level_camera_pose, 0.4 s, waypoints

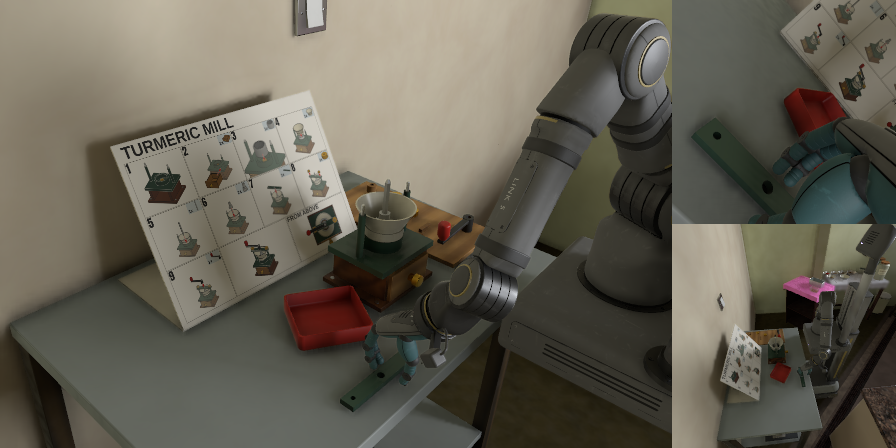R 106 609 648, 0 100 0, -75 0 66, 36, tips 12 15 104, 18 64 105, 3 64 105. Base. Camera 640, 2 50 86, 100 -5 0
R526652412500600500425500566036t500500500i500500500m500500500 B500500500

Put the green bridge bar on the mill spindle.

R524655414500600500425500566030t500504500i500497500m500496500
